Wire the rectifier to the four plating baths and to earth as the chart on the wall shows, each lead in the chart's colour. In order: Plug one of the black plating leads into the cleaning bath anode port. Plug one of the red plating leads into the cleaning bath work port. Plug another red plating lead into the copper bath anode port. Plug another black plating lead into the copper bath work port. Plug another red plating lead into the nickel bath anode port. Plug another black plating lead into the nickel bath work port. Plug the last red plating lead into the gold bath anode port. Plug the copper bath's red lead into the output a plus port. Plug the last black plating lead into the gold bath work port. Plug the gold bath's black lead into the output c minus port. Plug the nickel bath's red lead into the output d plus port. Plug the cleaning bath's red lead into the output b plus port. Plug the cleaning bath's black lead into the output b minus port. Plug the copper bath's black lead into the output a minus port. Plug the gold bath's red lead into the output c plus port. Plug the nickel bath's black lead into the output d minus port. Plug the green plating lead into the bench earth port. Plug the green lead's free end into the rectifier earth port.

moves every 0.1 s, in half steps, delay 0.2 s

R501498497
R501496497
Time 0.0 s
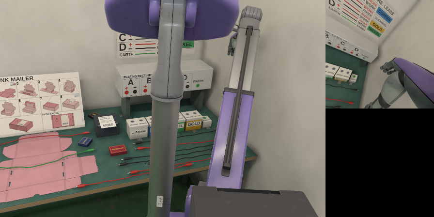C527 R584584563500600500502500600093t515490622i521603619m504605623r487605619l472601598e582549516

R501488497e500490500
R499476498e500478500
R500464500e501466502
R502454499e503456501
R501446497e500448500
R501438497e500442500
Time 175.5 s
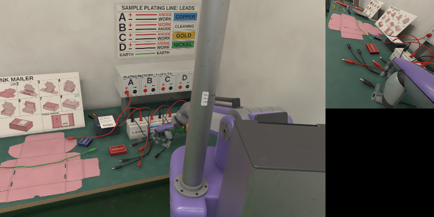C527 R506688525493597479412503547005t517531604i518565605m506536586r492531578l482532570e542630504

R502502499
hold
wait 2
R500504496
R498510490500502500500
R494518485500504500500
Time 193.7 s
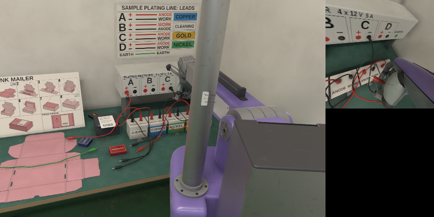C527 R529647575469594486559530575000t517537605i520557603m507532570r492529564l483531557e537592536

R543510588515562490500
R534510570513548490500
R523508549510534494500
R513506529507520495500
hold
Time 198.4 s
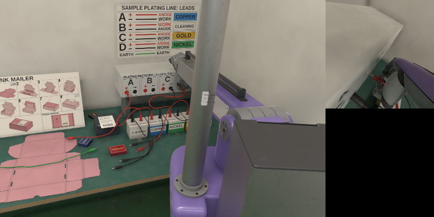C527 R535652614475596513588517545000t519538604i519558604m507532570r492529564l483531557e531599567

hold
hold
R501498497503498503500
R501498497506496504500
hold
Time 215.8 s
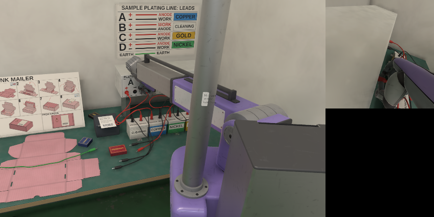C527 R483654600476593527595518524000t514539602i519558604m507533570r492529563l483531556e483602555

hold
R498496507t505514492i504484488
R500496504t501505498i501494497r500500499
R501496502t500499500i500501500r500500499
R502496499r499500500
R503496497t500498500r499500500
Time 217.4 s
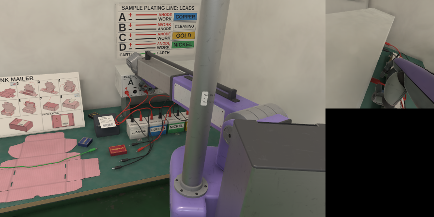C527 R486648596476594526595517524005t517530604i518566605m506535583r492531573l482531566e485596552

R514484469r500501503l501501502
R508492482m500500502l501501502
R505496492l500501502
hold
hold
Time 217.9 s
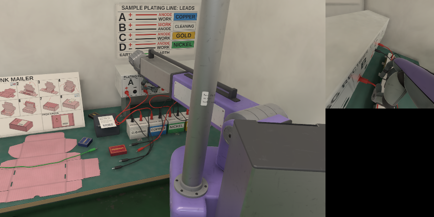C527 R488644590477594526595517524005t517530604i518565605m506536586r492532577l482531569e488593546

Rl500501501
B501496500
B506484500
B511471500
B513464500
B512468500
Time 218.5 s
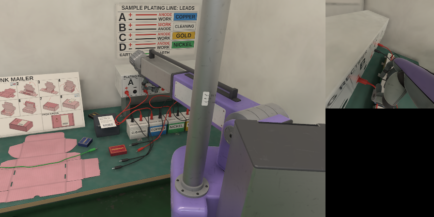C527 R492644591477594526596517524005t517530604i518565605m506536586r492532578l482532570e494593548

B507481500
hold
hold
hold
hold
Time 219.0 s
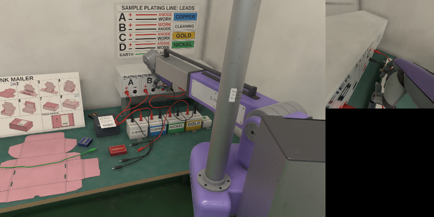C527 R503644595476594525595517524005t517530604i518565605m506536586r492532578l482532570e502593551

hold
hold
hold
R497496486501494502500
R490492469501484502500
R480490443503472503500
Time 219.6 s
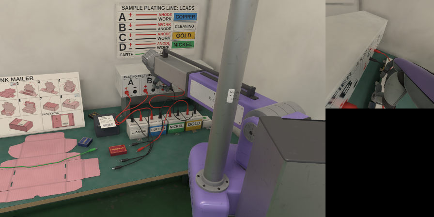C527 R503644595476594525595517524005t517530604i518565605m506536586r492532578l482532570e503593550

R470490424503460503500
R461492399505448502500
R453496385505440502500
R450504378507436502500
R448514378506436500500
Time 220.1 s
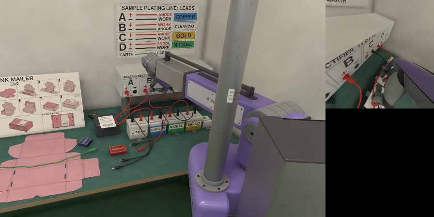C527 R496643578468593519583518553005t517530604i518565605m506536586r492532578l482532570e506592527

R446524379506436498500
R447532381505436496500
R450542382507438495500
R451550386506438493500
R448558389504440494500
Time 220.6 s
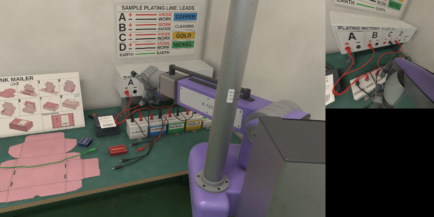C527 R483648548464593505544512589005t517530604i518565605m506536586r492532578l482532570e509598498

R447564392503442492500
R449568397505444492500
R450574399505446492500
R454578404503448492500
R460582408503452492500
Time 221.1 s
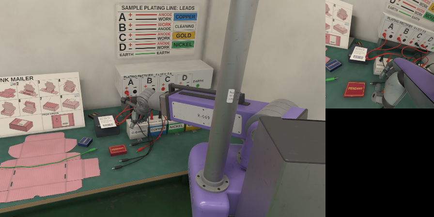C527 R470664521471595494498505600005t517530604i518565605m506536586r492532578l482532570e508611479

R474582418502460493500
R488578432502468495500
R501568448501480497500
R510554466499488498500
R512540482
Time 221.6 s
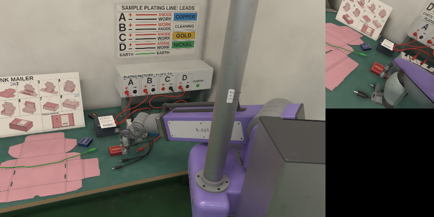C527 R463683501480597489464503593005t517530604i518565605m506536586r492532578l482532570e507626468

R512526491
R507512497
hold
hold
hold
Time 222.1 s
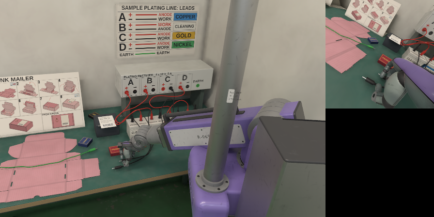C527 R466691497481597488461503592005t517530604i518565605m506536586r492532578l482532570e509631467

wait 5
R497504499
R492512497
R487520494500498500500
R484524493501496502500
R486524492
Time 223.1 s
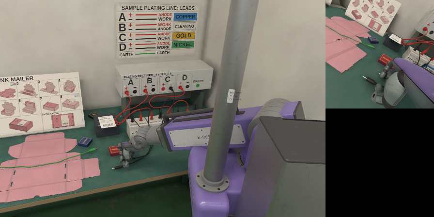C527 R464692497481597488461504592005t517530604i518565605m506536586r492532578l482532570e507632467

R490522495500498500500
hold
R500504500
hold
hold
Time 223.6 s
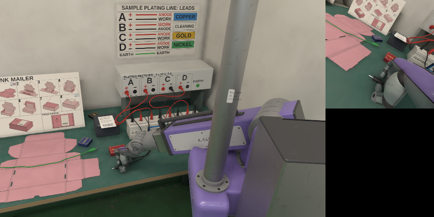C527 R462697496481597488459503591005t517530604i518565605m506536586r492532578l482532570e505636467

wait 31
Rt501503500i501497499
Rt501505500i501495499
hold
Rt500503500i500496499
Ri500496499
Rt500501500i501496499
Rt500502500i501496500
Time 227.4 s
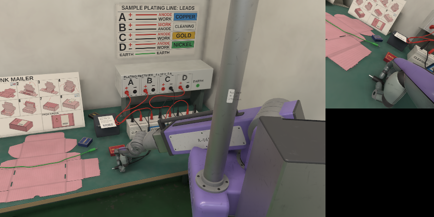C527 R462697496481597488459503591000t518535604i519560604m506536586r492532578l482532570e505636467

Rt500503500i501496500
Rt500502498i500497499r500499500
Rt501510493i501491493m500499497r500498497l501499497
Rt502517488i503485488m500498496r500499496l502499496
Rt502519486i504483486m500498496r500499496
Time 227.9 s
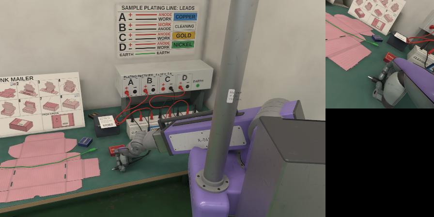C527 R462697496481597488459503591000t518536605i519557604m506536586r492532578l482532570e505636467

Rt502521485i504482486m500498496r500499496l502500496
Ri503484489m500498496r500499496l502500496
R500496500t502517489i502488492m500499496r500499496l501499496
R502490499m500499496r500499496l501499496
R502490499t503517489i503488491m500499496r500499496l500499496
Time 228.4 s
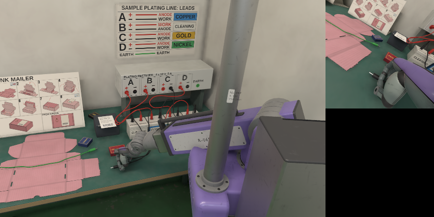C527 R462697496481597488459503591000t518541602i521550599m507533580r492530572l484531563e505636467

Rt503518487i503487489m500499496r500499496
Rm500499496r500499496l500500498
Rt503517487
R505490502500502500500t502513490i502491492m500500499r500500499l500501501
R509480507t501502497i500502499m500500504r499501505l500501505
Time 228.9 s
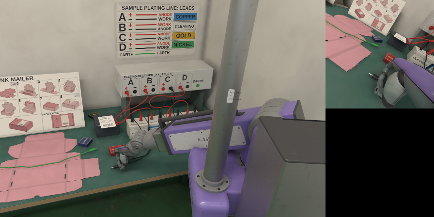C527 R462696496481597488459503591000t517542603i520550600m507531574r492528567l483530558e505635467

R511472513500504500500t500489501i498514504m500503509r499501506l499502511
R511470513500504500500t499487502i498517505
R510478509500504500500t499488503r500501503l500501504
R506488504t500494501m500501503r500501503l500501502
Ri499501500m500502505r500501503l500501502
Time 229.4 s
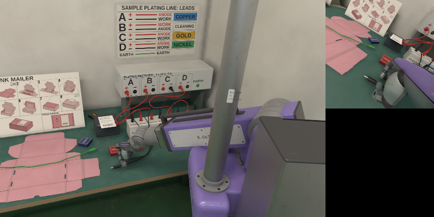C527 R464691498481597488462504592004t517531604i519566605m507534582r492529574l482532567e507631468

hold
Rt500501500r500501502
Ri500499500l501500501
Rt500501500l501500502
hold
Rl500500501
R503500501
R503510501e503514501
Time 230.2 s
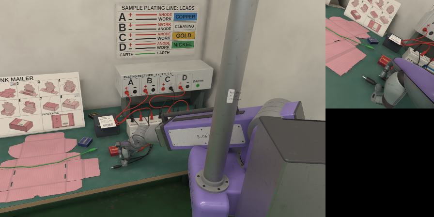C527 R464690498481597488462504592007t517530604i518567605m507536587r492531578l482532570e507631468

R502522499e500524500
R502528499e500532500
R500520500
hold
hold
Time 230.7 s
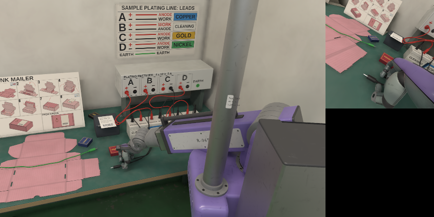C527 R464695498481597488462504592006t517530604i518567605m507536587r492531578l482532570e507636468

hold
hold
R497498497
R490500495
R484502493
R484506491499498503500
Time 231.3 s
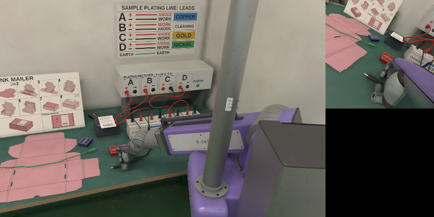C527 R463695498481597488462504592006t517530604i518567605m507536587r492531578l482532570e506636467

R490508491
R498510494
R502510495
R504508494
R504506494
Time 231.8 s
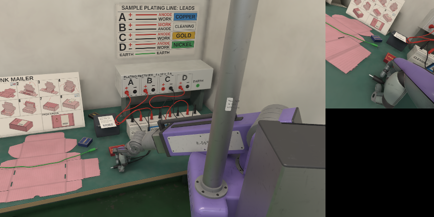C527 R460698496480597488461504592006t517530604i518567605m507536587r492531578l482532570e504638467

hold
R504502499
R502500499
hold
Ri500499501
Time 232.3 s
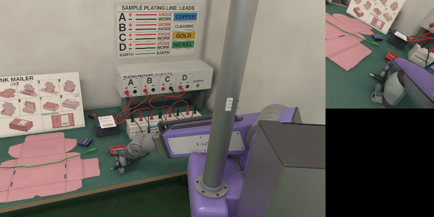C527 R461699495480597488461503592006t517530604i518566605m507536587r492531578l482532570e505639466

hold
hold
R502502499i500499500
hold
Ri500499500
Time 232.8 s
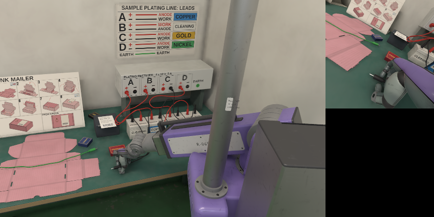C527 R461699495480597488461503592006t517530604i518566605m507536587r492531578l482532570e505639466

R502502499
hold
hold
Rt500503500i500498500
R502500499t500505500i500497500
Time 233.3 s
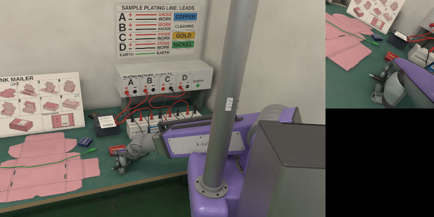C527 R461699495480597488461503592006t517530604i518565604m507536587r492531578l482532570e505639466

hold
Ri500497500
Rt500502500i500497500
Ri500497499
Ri500501500
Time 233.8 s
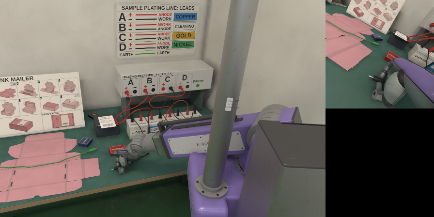C527 R461699495480597488461504592000t517535604i518561604m507536587r492531578l482532570e505639466

Rt501505496i501495496m500500498r500500498l501500499
Rt502512492i503487492m500498496r500499496l501499496
Rt502517489i504482488m500498496l502499496
Rt502514491i503485491m500498496r500499496l502499496
Rt501512493i501489495m500498496r500499496l502500496
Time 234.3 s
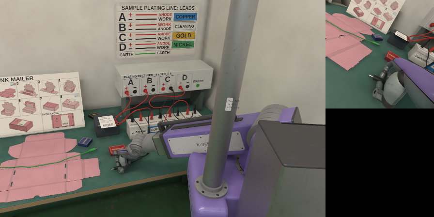C527 R461699495480597488461504592000t518537603i521558602m507535584r492531575l483531567e505639466

R500496500t501508495i501494498m500498496r500499496l501499496
R500492500m500499496r500499496l501499496
R499478503m500499496r500499496l500499496
R498458505500502500500m500499496r500499496
R496436517500506500500i501492496m500499496r500499496l500500498
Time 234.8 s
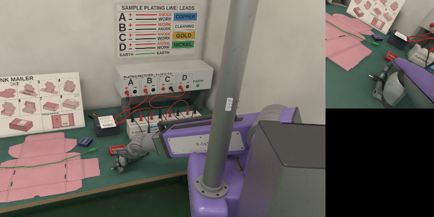C527 R461698495480597488461504592000t518537604i520559604m507533578r492529570l484530561e505638466

R499418530499512503500m500499496r500499496l500501498
R506406549496520506500
R517402566494530507500t501510494i502490494m500500497r500500497l500501499
R529406579492538507500t501512493i502489493
R542412587493546509500t501514491i502487491m500501498r500501498
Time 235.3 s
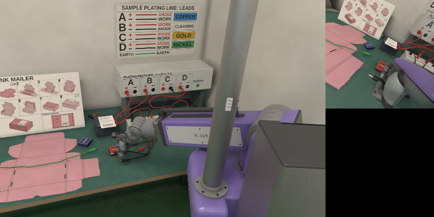C527 R461678504476596488473505596000t518537604i520559604m507531572r492528566l483531557e504622471

R553414591491550510500t502516490i501486490m500501498r500501498
R559420591491552510500t502517488i501484489r500501498
R562424594491554510500t502518487i503484489
R564430597488556509500t503520486i504483488
R563436602488558507500r499500498
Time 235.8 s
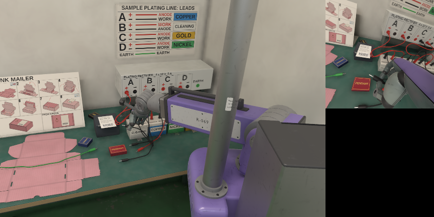C527 R473658526464593492513513598000t518537604i520557603m507532570r492529564l483531557e509606485

R560446605488558507500
R560454610487560505500
R561462613484562504500
R563472617484564502500
R564482619483564500500
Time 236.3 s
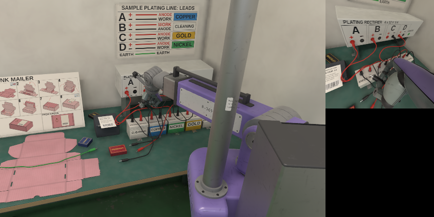C527 R487645552457590501556526578000t518537604i519557603m507532570r492529564l483531557e512594508

R559496612482560498500
R551508604481554496500
R540520587486544497500
R528528566490530497500
R517528543495518498500
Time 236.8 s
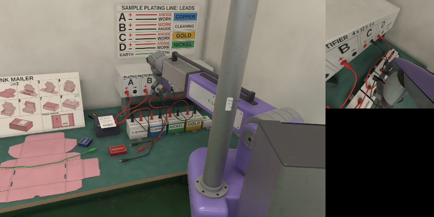C527 R500645578459591507585535540000t518537604i519557603m507532570r492529564l483531557e511591539

R508522525t502518487i503485491l501500500
R502514510499504498500t501514490i502489494r500500498l501500499
Rt501510494i501493497m500500499
Rl501500500
Ri500492495
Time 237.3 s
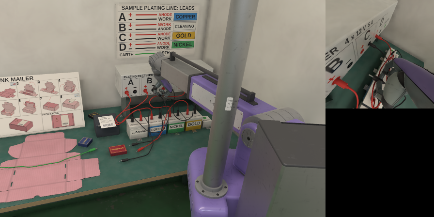C527 R502650585461592508589535531000t518537604i520558604m507532569r492529563l483531556e510595547

hold
hold
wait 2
R503498497
hold
hold
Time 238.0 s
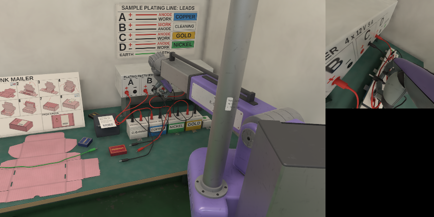C527 R502650585461592508589535531000t518537604i519558604m507532569r492529563l483531555e510595547

R501496497
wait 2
R496502512500498500500
R489506528
R482510548497498499500
R479512556497498499500i502490494m500500501l500500501
